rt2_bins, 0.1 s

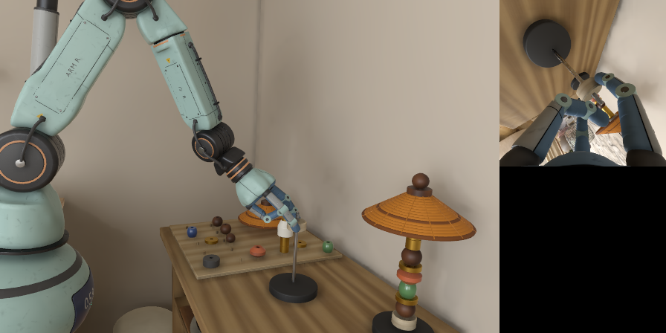R 506 -9 980, 66 -23 -71, 67 -24 70, 44, tips 0 28 102, 27 14 152, -27 14 152. Base. Camera 256 -797 1265, 19 96 -19, 98 -19 3

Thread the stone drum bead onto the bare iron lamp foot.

0 128 128 115 128 128 128 203 128 128 128 128 128 128 128 128 128 128 128 128
